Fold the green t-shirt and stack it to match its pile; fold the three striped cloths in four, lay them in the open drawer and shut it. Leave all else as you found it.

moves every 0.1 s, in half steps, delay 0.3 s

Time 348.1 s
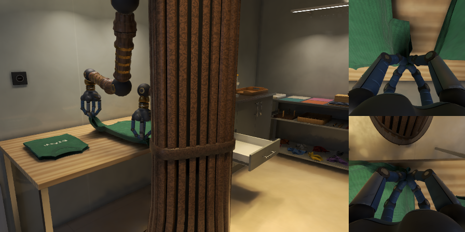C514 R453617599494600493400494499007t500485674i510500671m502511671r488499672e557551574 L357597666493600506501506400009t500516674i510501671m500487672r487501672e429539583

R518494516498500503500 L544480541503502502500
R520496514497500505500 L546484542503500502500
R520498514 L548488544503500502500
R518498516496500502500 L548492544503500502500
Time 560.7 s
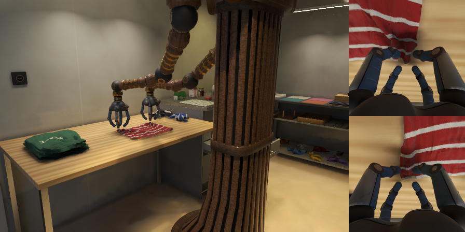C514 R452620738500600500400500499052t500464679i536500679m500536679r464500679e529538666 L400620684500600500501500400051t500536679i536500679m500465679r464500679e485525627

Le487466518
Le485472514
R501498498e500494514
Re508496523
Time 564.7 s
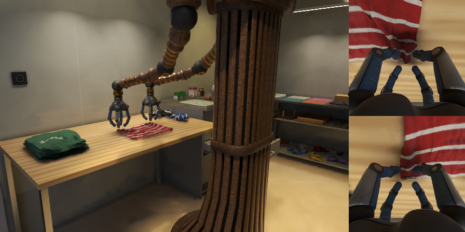C514 R453619737500600500400500499052t500464679i536500679m500536679r464500679e551517712 L400619684500600500501500400051t500535679i536500679m500465679r464500679e490515635

R545470451502500501500 L544472452502500501500e561506497
R544470452502500501500 L545472451e558508494
R545470454 L545470451500500500500e557506492
R550478447 L551478448e557508489
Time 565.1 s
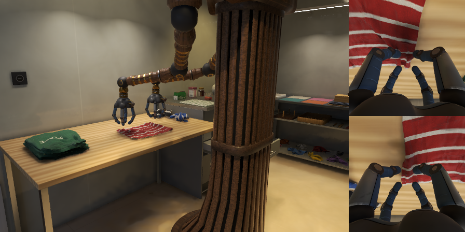C514 R464611726497600503400497499052t500464679i536500679m500536679r464500679e569521716 L412611673497600503501503400051t500536679i536500679m500465679r464500679e510518636

R556488442 L559490441497500498500e558510484
R561494438497500498500 L561494438e555512481
R560494440 L560494440497500498500e554510479
R558496438498500496500e539502501 L560496437495500497500e551508480
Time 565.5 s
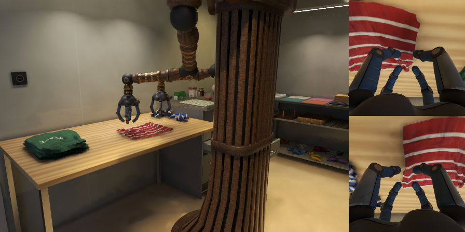C514 R475605716496600504400496499052t500464679i536500679m500536679r464500679e581525717 L422605662496600504501504400051t500536679i536500679m500465679r464500679e526520634

R558494438496500495500e535494505 L560498437e549506479
R559494441e538502498 L560498440498500496500
R560496440498500496500 L560496440496500495500
R561494438498500496500 L561494438
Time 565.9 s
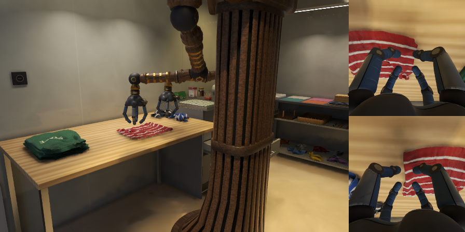C514 R488605702497600502400497499052t500464679i536500679m500536679r464500679e593528715 L436604649497600502501502400051t500536679i536500679m500465679r464500679e540522629

R556494442 L557496440
R537496462498500496500 L537498462497500498500
L512500486
hold
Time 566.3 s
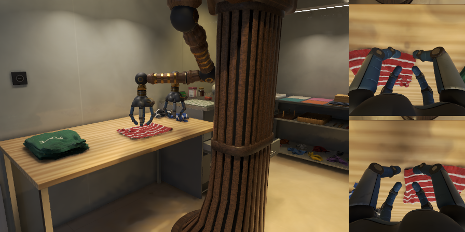C514 R502603689499600501400499499052t500464679i536500679m500536679r464500679e604530713 L450603635499600501501501400051t500536679i536500679m500465679r464500679e554523622

hold
hold
hold
R502496494
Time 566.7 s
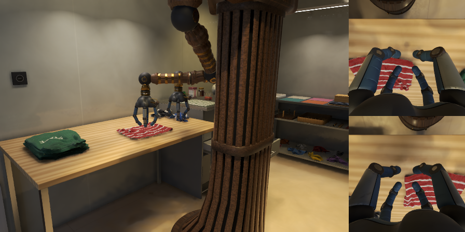C514 R507603685500600500400500499052t500464679i536500679m500536679r464500679e607531712 L455603631499600500501500400051t500536679i536500679m500465679r464500679e558524619

L501498496
hold
hold
hold
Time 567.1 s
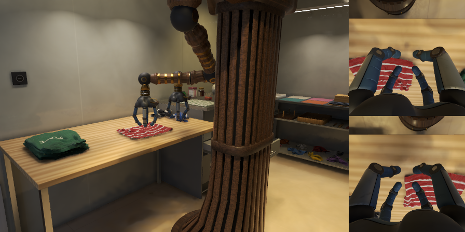C514 R507603684500600500400500499052t500464679i536500679m500536679r464500679e607531712 L454603631500600500501500400051t500536679i536500679m500465679r464500679e558524619

hold
B501503498
B507511490
B515523479
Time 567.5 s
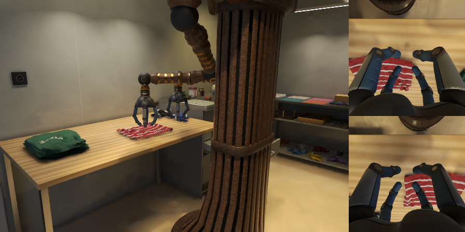C514 R507603684500600500400500499052t500464679i536500679m500536679r464500679e606531712 L454603631500600500501500400051t500536679i536500679m500465679r464500679e558524619

B523535470
B528543464
R493500495 B530546460
B530545461
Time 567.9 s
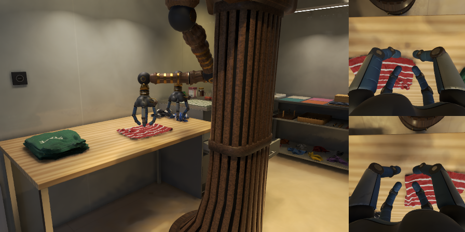C514 R506603685500600500400500502052t500464679i536500679m500536679r464500679e605531710 L452603633499600500498500400051t500536679i536500679m500465679r464500679e553524618

B526540465
B520531471
B513520481
hold
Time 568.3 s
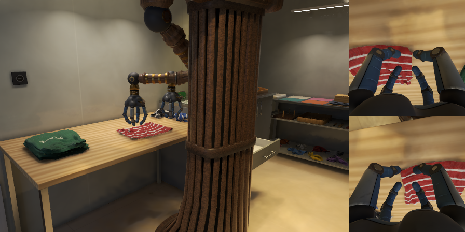C514 R494603687501600500401501514052t500464679i536500679m500536679r464500679e598531700 L434603642500600500486500401051t500536679i536500679m500465679r464500679e536524615

hold
hold
hold
hold
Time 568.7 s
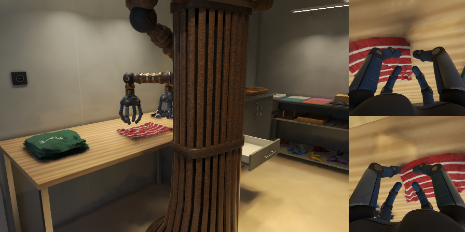C514 R490603689501600500402501520052t500464679i536500679m500536679r464500679e595531695 L428603647500600500480500402051t500536679i536500679m500465679r464500679e528524614

hold
hold
hold
hold
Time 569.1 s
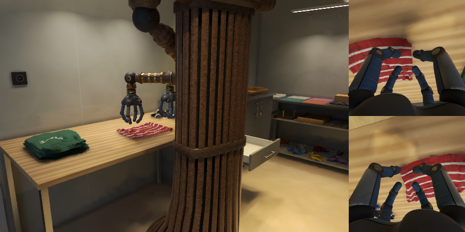C514 R492603689500600500402500520052t500464679i536500679m500536679r464500679e595531695 L430603647499600500480500402051t500536679i536500679m500465679r464500679e528524615

hold
hold
Le501480520
Le502458538
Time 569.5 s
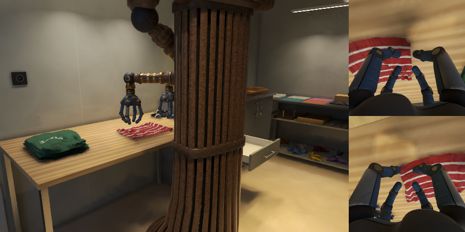C514 R491603689500600500402500520052t500464679i536500679m500536679r464500679e595531695 L429603647500600500480500402051t500536679i536500679m500465679r464500679e528524614

Le502448543
Le500448542
Le498448540
Le494448540
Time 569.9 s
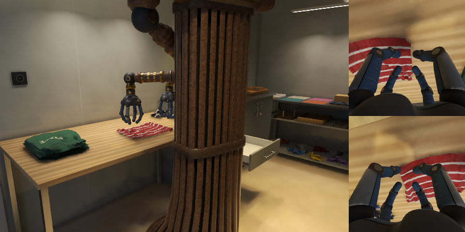C514 R491603689500600500402500520052t500464679i536500679m500536679r464500679e595531695 L429603647500600500480500402051t500536679i536500679m500465679r464500679e528519618

Le492448539
Le491448537
Le486446537
Le485446536
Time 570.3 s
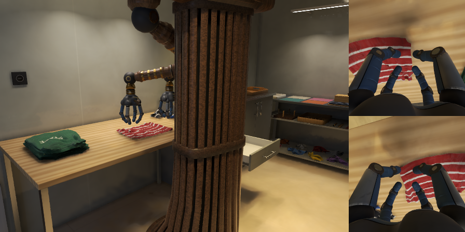C514 R491603689500600500402500520052t500464679i536500679m500536679r464500679e595531695 L429603647500600500480500402051t500536679i536500679m500465679r464500679e528507627

Le483448534
Le480446535
R498498496500506500500 L495498504500504500500e476458530
R491498491500518500500 L483498517500516500500e477488518
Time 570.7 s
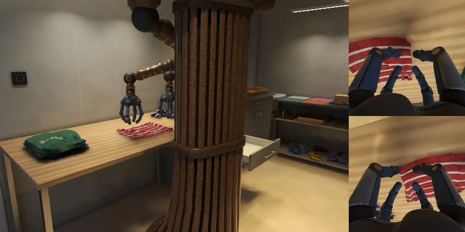C514 R491603689500600500402500520052t500464679i536500679m500536679r464500679e595531695 L429603647500600500480500402051t500536679i536500679m500465679r464500679e526495635

R488498486500528500500 L475498529500526500500
R488498486500532500500 L471500534500528500500
R488498486500532500500 L474500533500528500500
R488498486503532500500 L474498533500528500500
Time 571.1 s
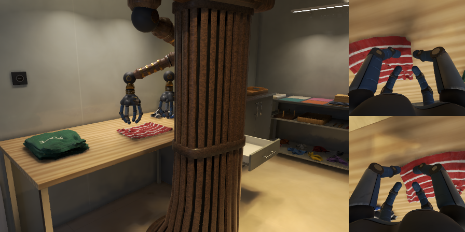C514 R491603688500600500404500526052t500464679i536500679m500536679r464500679e594532694 L428603649500600500475500403051t500536679i536500679m500465679r464500679e521488641

R488500486503530500500 L473498535502528501500e474514509
R488500486500530500500 L473498535502528501500e471512509
R488498486500532500500 L473498535500528500500e471514509
R488498486500532500500 L472500532501526498500
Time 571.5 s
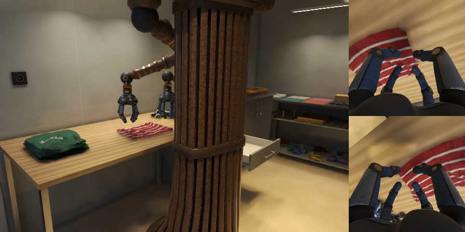C514 R488603686500600499412500547052t500464679i536500679m500536679r464500679e591538688 L422603656500600499457499410051t500536679i536500679m500465679r464500679e516492642

R488498486500532500500 L474498533503528500500
R486498488502532501500 L474498533502528501500
R486500485503530500500 L480500535502528501500
R482504480500524500500 L498504538503526500500e483508503
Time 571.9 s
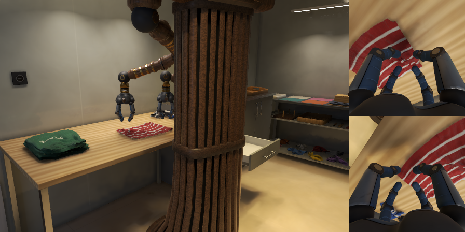C514 R485603683500600500428501569052t500464679i536500679m500536679r464500679e588544683 L415603666500600499436500423051t500536679i536500679m500465679r464500679e510495644

R479508478500522500500 L514508542501524498500e496504499
R479508478500522500500 L519508543502524501500e500508497
R479508478502522501500 L520508541502526501500e497502500
R479508475502522501500 L520508541500526500500e490486510
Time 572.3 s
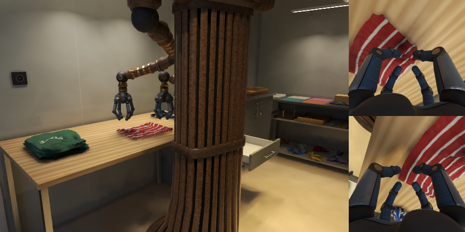C514 R482604680500600500445500584052t500464679i536500679m500536679r464500679e584550676 L412604674500600500421500439051t500536679i536500679m500465679r464500679e506498645

R479508475501522498500 L517508542500524500500e485480514
R479508478501522498500 L517508542502524501500e487486511
R479508478500522500500 L518506544503526500500e486488510
R480508476502522501500 L519508543501526498500e487496505
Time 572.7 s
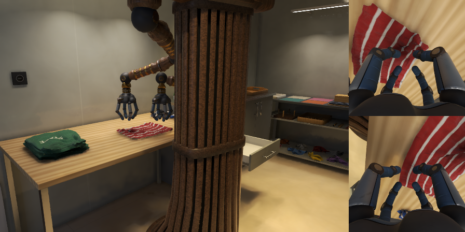C514 R478605676500600500459500591052t500464679i536500679m500536679r464500679e579554670 L416605683500600500411500454051t500536679i536500679m500465679r464500679e505497645

R480508476502522501500 L519508543502524501500e488514499
R479508478500522500500 L518508540502524501500e490526493
R479508478500522500500 L520506541500526500500
R479510475502522501500 L519508543500526500500
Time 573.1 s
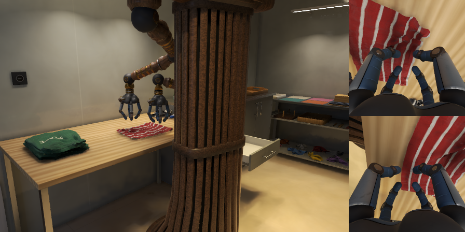C514 R473608671500600500477500597052t500464679i536500679m500536679r464500679e574558664 L420608695500600500403500474051t500536679i536500679m500465679r464500679e503495647

R482508480502518501500 L515508535503520500500
R491502489 L507502517503510500500
hold
hold
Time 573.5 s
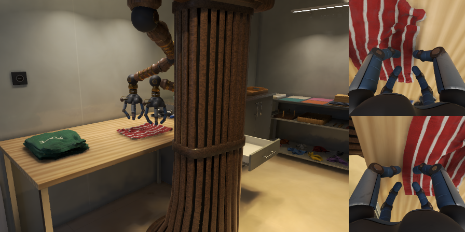C514 R469610667500600500493500600052t500464679i536500679m500536679r464500679e569561657 L424610703500600499400500492051t500536679i536500679m500465679r464500679e501499646

hold
hold
hold
R497500498 L497498498
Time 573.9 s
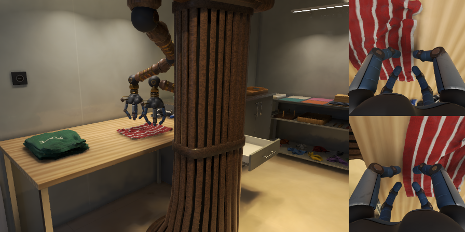C514 R467611665500600500498500600052t500464679i536500679m500536679r464500679e568562656 L425611707500600500400500498051t500536679i536500679m500465679r464500679e500500646

R496500499 L494498498
R498500499
L500500497
hold
hold
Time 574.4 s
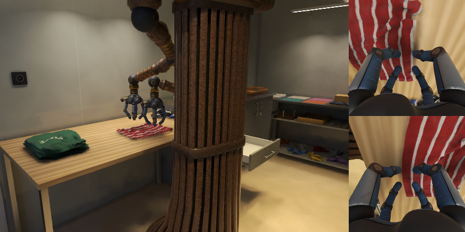C514 R466611665500600500498500600052t500464679i536500679m500536679r464500679e568562656 L425610707500600500400500498051t500536679i536500679m500465679r464500679e500500646

R500512497e500500507 L501510498
R498528499e502500504 L503528502
R498538499e501502498 L503538502
R497540498e501502496 L505540503
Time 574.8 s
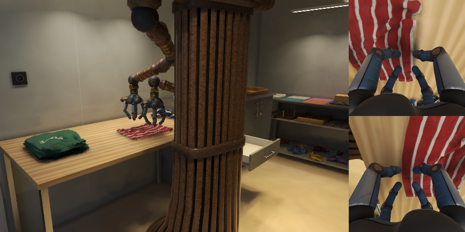C514 R466611666500600500498500600052t500464679i536500679m500536679r464500679e568562656 L425611707500600500400500498051t500536679i536500679m500465679r464500679e500500646

R495540497e499502494 L505538503
R497538498e499500494 L505536503
R500532497e501500496 L503532500
R500524497e500502497 L501526498
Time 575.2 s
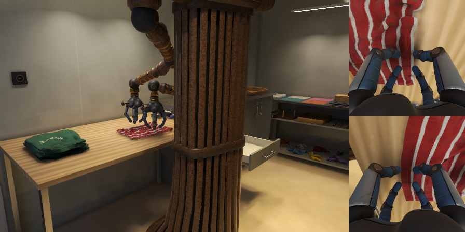C514 R466618666500600500498500600052t500464679i536500679m500536679r464500679e568562656 L425617708500600500400500498051t500536679i536500679m500465679r464500679e497504646

R500520497e498502499 L501522498
R501520498e498500499 L500520497
R501514498 L500512497
hold
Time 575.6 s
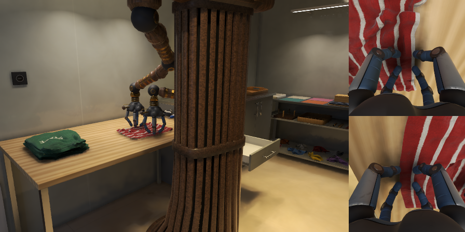C514 R465626666500600500498500600052t500464679i536500679m500536679r464500679e569562654 L426625709500600500400500498051t500536679i536500679m500465679r464500679e493508645

hold
hold
R500504497 L500504497
R500508497 L500506497
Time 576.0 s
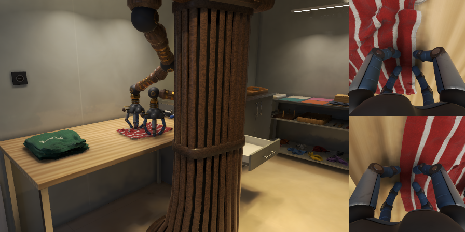C514 R465629666500600500498500600052t500464679i536500679m500536679r464500679e569562654 L427629709500600500400500498051t500535679i536500679m500465679r465500679e492509644

L500506497t500501501
Lm500499501
Lr499500501
Lm499499501
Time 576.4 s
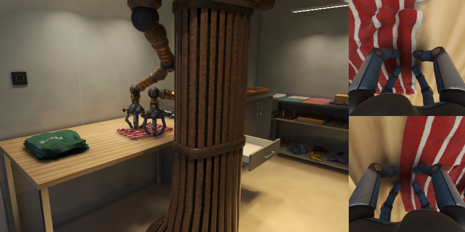C514 R466629666500600500498500600052t500464679i535500679m500536679r464500678e569562654 L427629709500600500400500498050t500535678i536500679m500465678r465500678e492510644

Rt500503500i498500501m500497500r502500501 Lt500498501i497500500m499501501r502500501
R497508500t500505498i494500498m500493497r505500498 L501508496t500496499i493500498m500505498r506500498
R496508502t500514494i482500492m500480491r518500492 L502508494t500487494i480500491m500519491r519500491
R496506502t500523488i468500482m500467482r532500483 L504508491t500476487i467500481m500534481r533500481
R496502502t500528483i461500474m500461474r539500475 L506504492t500473484i462500475m500538475r538500475
R496498502t500520488i472500482m500472482r528500482 L505498493i474500482m500527482r527500482
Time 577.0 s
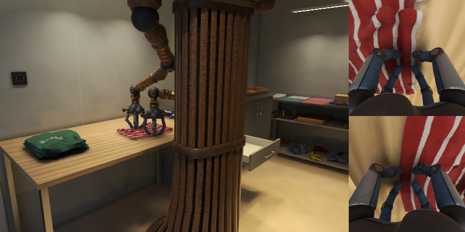C514 R465630666500600500498500600047t500467679i533500678m500534679r466500678e568562654 L427629710499600500400499498047t500533679i533500679m500466679r467500679e492510644

R497498500t500512494i482501489m499480487r520502487 L505496493t500487493i482499489m500518489r519500489
R497498500i482502489 L506498492
R496498502t500511494i480502487m499479486r521503486 L505498493i481498488m499519488r520500488
R496500502t500513493i479502486m498478485r522503485 L503500492t500485491i479498486m499520486r521500485
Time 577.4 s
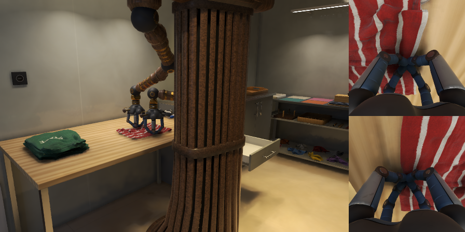C514 R464631667500600500498500600002t500488668i510498667m501510667r489498667e568562654 L428631709500600500400500498004t500514669i510502666m501491666r490500667e493510643

R496500502t500513492 L503500492t500484490i478498485m499521485r522500485
Rt500514491i478501484m498477483r523502483 Lr523500484
Rt500515490i477501483m498476482r524502482 Lt500483489i477499483m500522484
Li476499483r524500483
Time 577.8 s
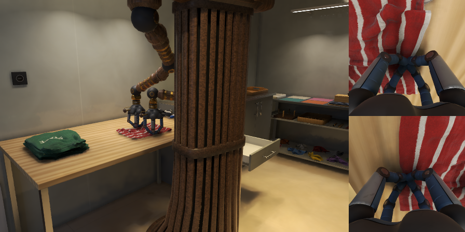C514 R463630668500600500498500600002t500489670i509499669m502510669r489498669e567562654 L429630707500600500400500498003t500514671i510502669m501491668r490500669e494510643

Rm498475482
Ri476501483r525502482 Lt500482488i475499482m499523483r525500482
hold
Rt500516489i476501482r525502481
Rm498474480r526502480 Lt500481487i474499480m499524482r526500481
Ri475501481
Rt500517489
Lm499525481
hold
Rt500517488m498473480r526502480 Lr527500480
hold
Rr527502480
Rt500518487i474501480m498473479 Lt500480486i473498479
hold
R500492497r527502479 L498492496
R500484497 L498484496
R500480500m498472478 L500478497m499526480r527500479e501486508
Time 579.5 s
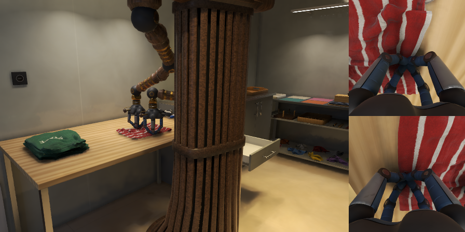C514 R463630668500600500498500600001t500489672i509498670m502510671r490498671e566562655 L429630707500600500400500498002t500513673i510502671m501492670r490500671e495510643

R500478500 L501478496
R501478498t500490506i513501508m498513507r486502508 L499478494
R500480497t500493506i509501508 L498478496
R500480497 L498478496
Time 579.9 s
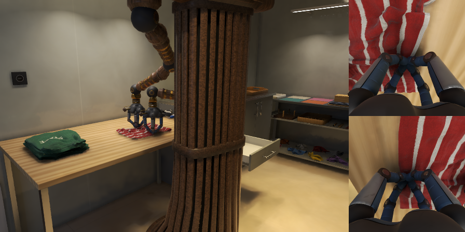C514 R463628668500600500498500600002t500488672i509499670m502510672r490498671e566562655 L428628707500600500400500498002t500513673i510501671m501491670r490500671e496508643

R501480498t500500502i502501503r493501503e496494512 L500478497
R501480498t500504501i497501501 L498478496
R500480497t500505500 L498480496
R500488497t500505500i496500500 L499488494
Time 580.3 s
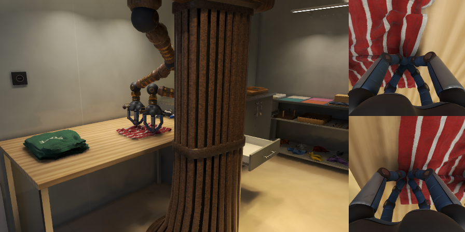C514 R463623668500600500498500600020t500481678i517499678m500521678r479500678e566562656 L428623706500600500400500498002t500513673i510502671m501492671r490500671e499506644

Rt500505500i495500500
Rt500505500i495500500 L500498497
Rt500505500i495500500 L500498497
Rt500506499i494499499
